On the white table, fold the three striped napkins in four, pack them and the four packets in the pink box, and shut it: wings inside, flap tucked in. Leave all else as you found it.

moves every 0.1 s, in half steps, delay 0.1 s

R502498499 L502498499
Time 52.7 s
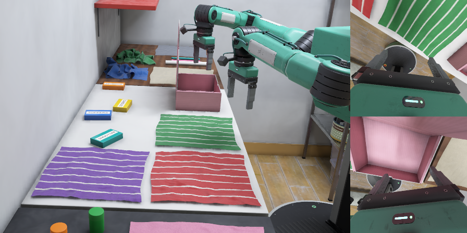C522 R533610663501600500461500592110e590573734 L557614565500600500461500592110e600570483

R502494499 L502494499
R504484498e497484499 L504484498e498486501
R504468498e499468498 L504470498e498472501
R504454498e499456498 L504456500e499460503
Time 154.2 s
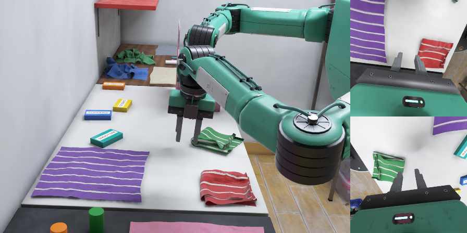C522 R514612538492600501400492505032e552554627 L509612481494599509600506494033e556571395

R430514456500498496500 L449514454494496496500
R433520459498498496500 L449518456494496496500
R436524460498498496500 L449524458494496496500
R436530460498498496500 L445530460492496497500
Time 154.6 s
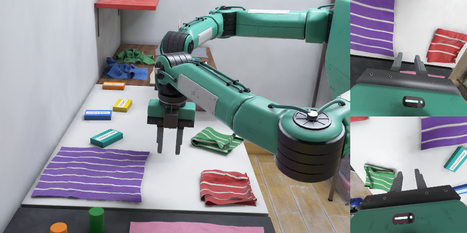C522 R497617528497600500400497503032e544556610 L496617470498600504600502497033e555569396

R437534462498498496500 L445534465492496497500
R440544465499498498500 L446542471495498498500
R448550470499500498500 L448548476
R464546480500500500500 L461544484498500501500
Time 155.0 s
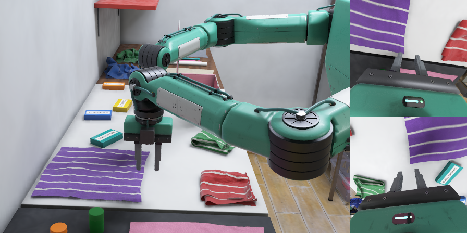C522 R484626520501600500400501502032e540562594 L483626463500600500600500499033e553572401

R477536489 L475534490
R491518495 L490518498
L498504501
R503498501
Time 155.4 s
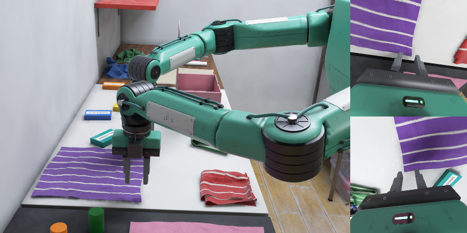C522 R481631518500600500400500502032e540564590 L480631461500600500600500499033e552574403

hold
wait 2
R502498504
hold
hold
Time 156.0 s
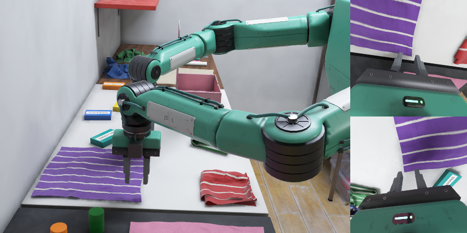C522 R481631518500600500400500502032e540564590 L480631461500600500600500499033e552574403

hold
R505508502e500502496 L499508503
R505522502e501508493 L497522504
R504536503e501518488 L499536503
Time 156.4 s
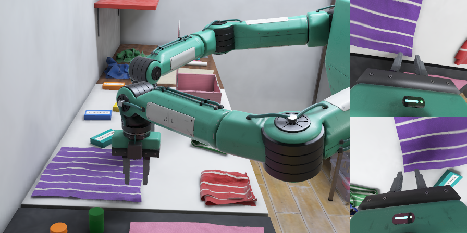C522 R481633518500600500400500502032e540565590 L479633462500600500600500499033e552575404

R504546503 L499542503
R504542500 L501538502
R503528501 L503524501
R503512501 L503510501
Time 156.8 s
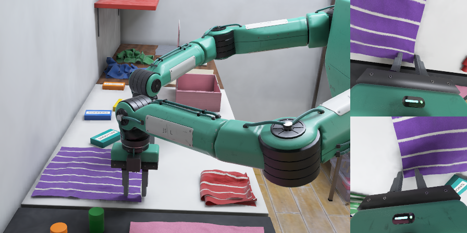C522 R481642518500600500400500502032e541569589 L479641462500600500600500499033e552578405

R503502501 L503500501500500500500
hold
hold
L500498500
hold
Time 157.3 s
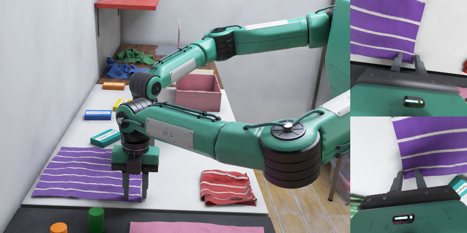C522 R481643518500600500400500502032e541570589 L479642462500600500600500499033e552578405

R503500501
R503502501 L504502503
R503504501 L504504503
R501504502 L503504501
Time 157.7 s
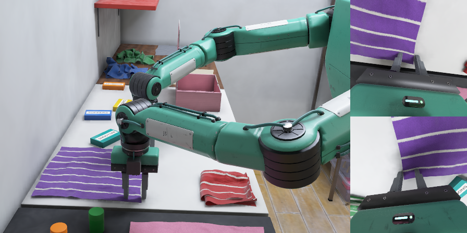C522 R481643518500600500400500502032e541570589 L479642462500600500600500499033e552578405

R501506502500498500497 L503504501500500500497
R503506501500498500490 L503506501
R503506501500500500505
R503506501502500499509
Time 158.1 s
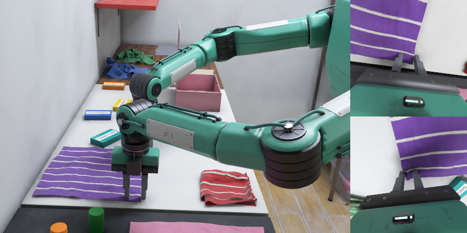C522 R481643518499600500400499501023e541570588 L479643462500600500600500499030e552579405

hold
hold
L503504501501500497503
hold
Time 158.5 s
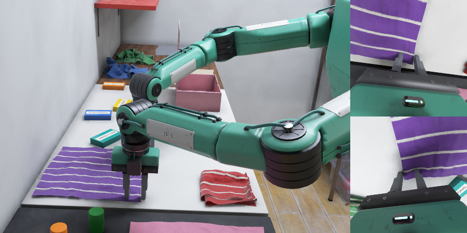C522 R481643518499600501400499501032e541570588 L479642462500600500600500499033e552579405

L501506502500500500497
hold
L503504501
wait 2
R504506503499502498492 L503506501499500498492
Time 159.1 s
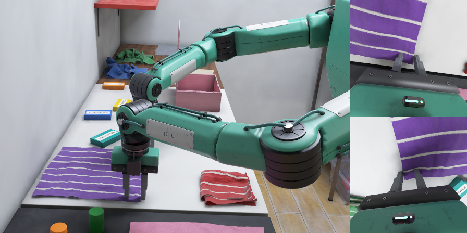C522 R481643518499600501400499501032e541570588 L479643462499600500600501499030e552579405

hold
R504506503499500498492 L504504500501500497492
hold
R504506503499500498493 L504504500500500500494
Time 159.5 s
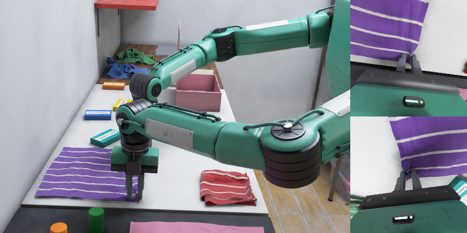C522 R481643518500600500400500501016e541570588 L479642462500600500600500499014e552579405

hold
R504506503500500500496 L503506501499500498497
hold
R504506503500500500497 L503506501500500500497
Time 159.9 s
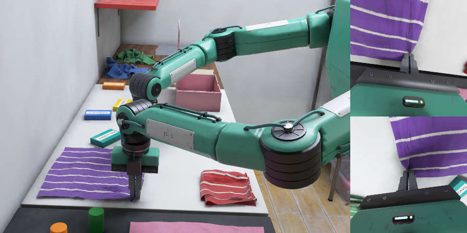C522 R481643518499600500400499501003e541570588 L479642462500600500600500499002e552579406

L503504501
hold
hold
L503506501
hold
L503504501
hold
hold
L503506501
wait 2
R504498503 L504498500
R507490501 L507492501
